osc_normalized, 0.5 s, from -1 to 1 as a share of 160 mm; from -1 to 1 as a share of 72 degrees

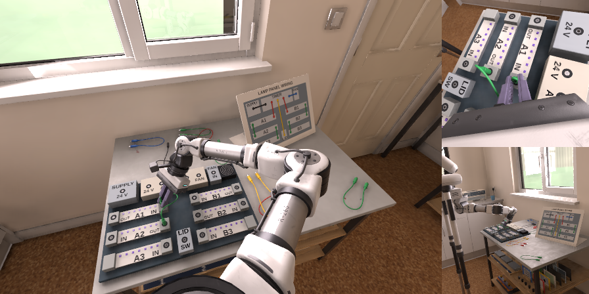R 660 68 56, -30 54 -79, 87 49 0, 11. Base. Camera 249 -23 670, 70 -20 -69, -28 -96 0

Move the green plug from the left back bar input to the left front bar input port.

[0.001, 0.000, 0.048, -0.005, 0.004, 0.001, 1.00, 0.000, 0.000, 0.000]
